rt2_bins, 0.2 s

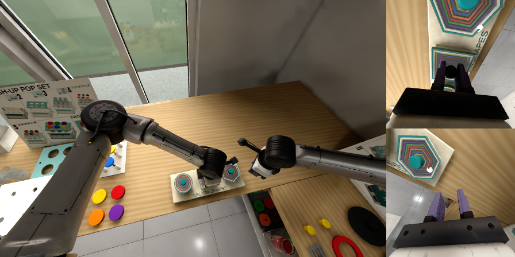R 399 -230 103, 0 0 -100, 86 -50 0, 29. L 359 -43 63, 0 0 -100, -96 -28 0, 22. Base. Camera 230 7 628, 54 5 -84, 10 -100 0

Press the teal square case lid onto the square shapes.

0 128 128 128 128 128 128 176 127 128 125 128 128 128 199 128 128 128
